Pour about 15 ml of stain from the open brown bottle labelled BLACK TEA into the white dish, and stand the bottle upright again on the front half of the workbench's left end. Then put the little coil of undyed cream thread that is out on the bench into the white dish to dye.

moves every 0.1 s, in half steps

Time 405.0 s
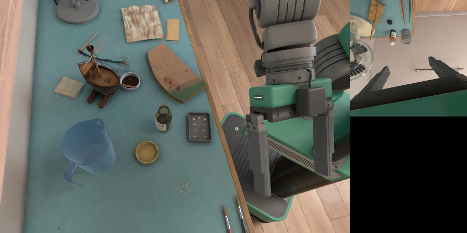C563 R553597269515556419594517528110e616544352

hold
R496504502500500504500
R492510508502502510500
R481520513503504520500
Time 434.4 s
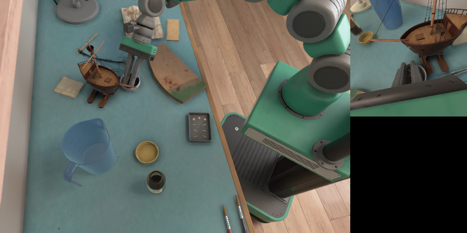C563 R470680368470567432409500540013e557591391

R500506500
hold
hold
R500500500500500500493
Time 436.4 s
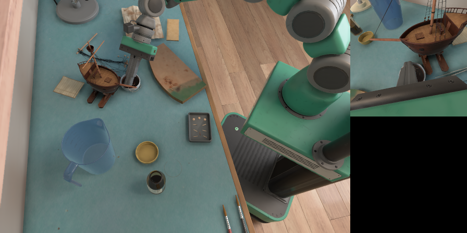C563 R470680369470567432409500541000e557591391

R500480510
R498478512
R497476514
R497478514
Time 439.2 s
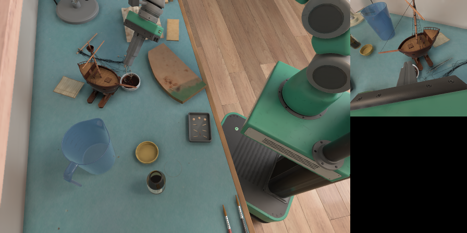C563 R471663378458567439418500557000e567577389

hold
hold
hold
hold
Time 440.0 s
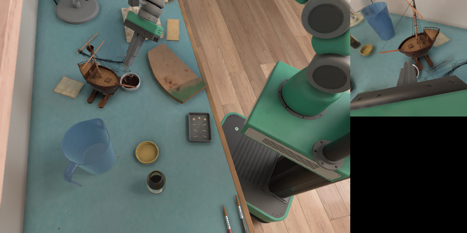C563 R471663378458567439418500557000e567577389

hold
hold
R504502498
R506506496
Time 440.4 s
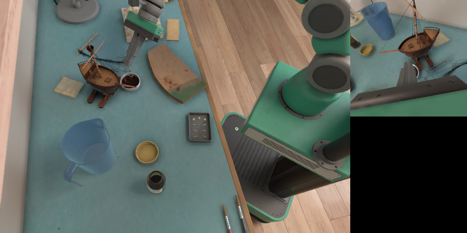C563 R471663378458567439418500557000e567577389

R512510493
R514514491
R515518487
R513522483
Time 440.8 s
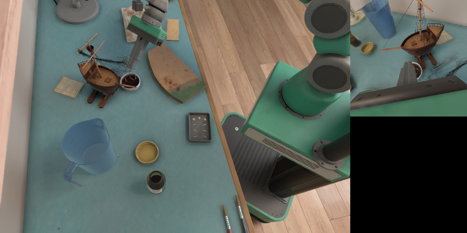C563 R474666375458567439418500557000e568576388

R505520480
R497520482
R489522488
R482522491
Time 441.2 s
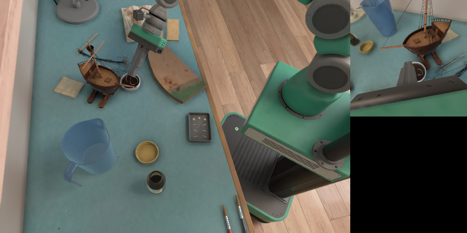C563 R474671372458567439418500557000e567576387

R480518499
R480520507
R483520513
R489520516
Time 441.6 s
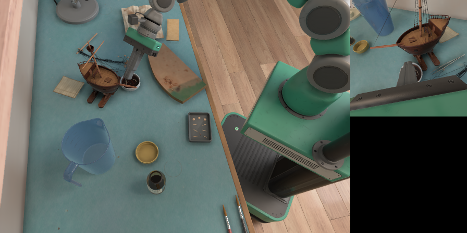C563 R470674372458567438417500556000e563581389

R495518514
R501516512
R506512508
R506506504
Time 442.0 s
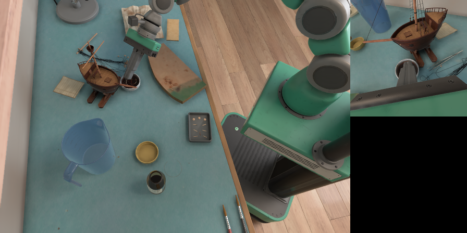C563 R469678375458567439418500557000e562584390

hold
R500502500
hold
hold
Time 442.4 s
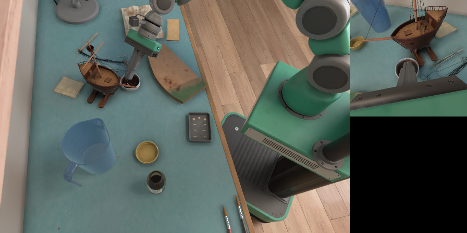C563 R470679375458567439418500557000e563584391

hold
R500500500500502500520
hold
R500500500500500500500
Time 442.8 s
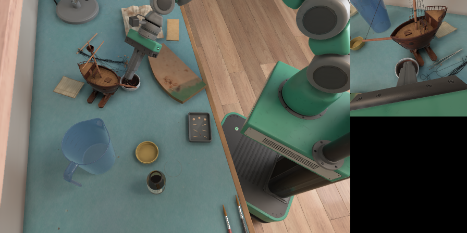C563 R470679375457567439418500557000e563584390

hold
hold
hold
hold
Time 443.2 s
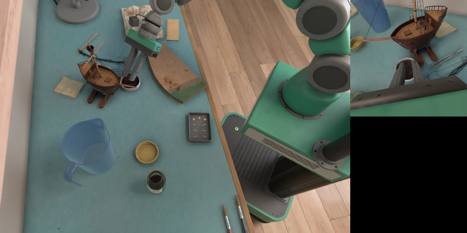C563 R470679375458567439418500557020e563584391

hold
hold
hold
R500498500
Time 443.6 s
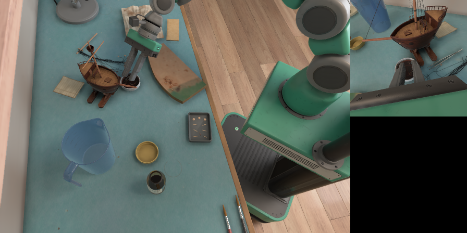C563 R470679375458567439418500557020e563584391

R502492500
R504484500500502500500
R510470504500508500500
R516458509500514500509
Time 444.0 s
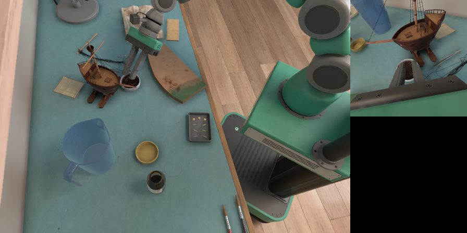C563 R471676376456567440419500559020e565581390

R523448515500522500500
R529444519500526500524
R533442521500528500500
R533446519500526500535
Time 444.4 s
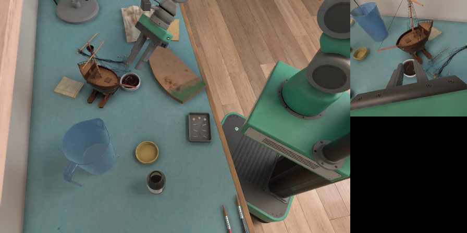C563 R476664379446566449431500573033e576567384

R527454517500522498500
R521462515500516498523
R514474511500510500500
R508486506500506500500
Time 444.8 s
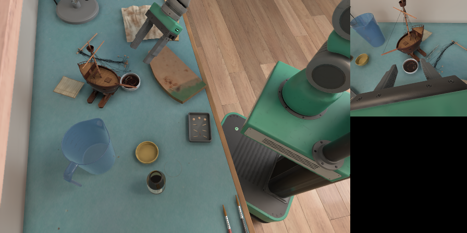C563 R481656383440567456441500581065e584560378

R502494502
hold
R500500500500500500500
hold
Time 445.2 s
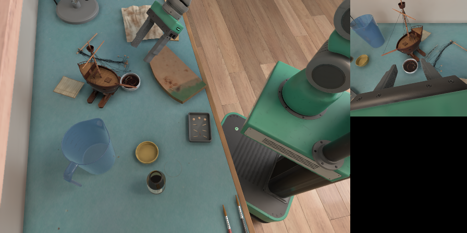C563 R482655383439567457442500582065e585559378

hold
hold
hold
hold
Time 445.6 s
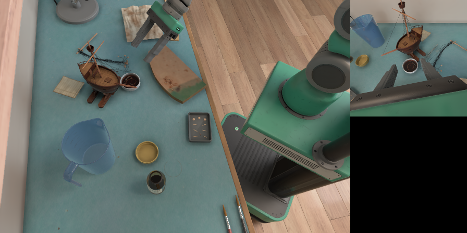C563 R482655383439567457442500582065e585559378

hold
hold
hold
hold
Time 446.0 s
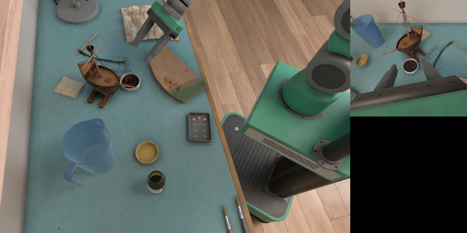C563 R482655383439567457442500582065e585559378

hold
hold
hold
hold
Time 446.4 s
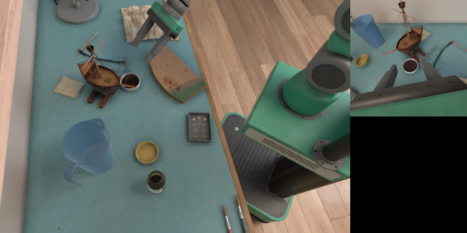C563 R482655383439567457442500582065e585559378

done
